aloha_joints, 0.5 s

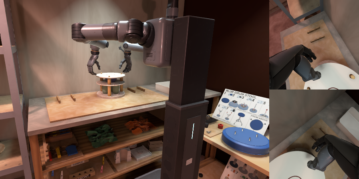R joints 64 23 -50 70 58 -94 131, 675 -12 1031, -2 60 -80, 19 -78 -59, 44, tips 17 17 124, 26 77 125, 6 77 125, -15 78 121. L joints 66 69 -70 102 80 -81 152, 621 254 1041, 23 -51 -83, 16 -82 55, 46, tips 17 -16 124, 26 -78 125, 6 -78 125, -15 -79 121. Torso joints 757. Base. Camera -695 681 1240, 83 -50 -25, -51 -86 2
[1.147, 1.205, -1.217, 1.773, 1.403, -1.419, 2.655, 0.48, 0.017, -0.016, 0.124, 0.026, -0.078, 0.125, 0.006, -0.078, 0.125, -0.015, -0.079, 0.121, 1.120, 0.394, -0.880, 1.223, 1.009, -1.640, 2.282, 0.46, 0.017, 0.017, 0.124, 0.026, 0.077, 0.125, 0.006, 0.077, 0.125, -0.015, 0.078, 0.121, 0.757, 0.000, 0.000, 0.000]

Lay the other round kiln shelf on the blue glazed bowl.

[1.156, 1.432, -1.170, 1.975, 1.529, -1.575, 2.572, 0.79, 0.017, -0.001, 0.124, 0.027, -0.092, 0.125, 0.006, -0.093, 0.125, -0.016, -0.093, 0.121, 1.075, 0.623, -0.888, 1.649, 1.143, -1.857, 2.419, 0.78, 0.017, 0.001, 0.124, 0.027, 0.092, 0.125, 0.006, 0.092, 0.125, -0.016, 0.093, 0.121, 0.758, 0.000, 0.000, 0.000]
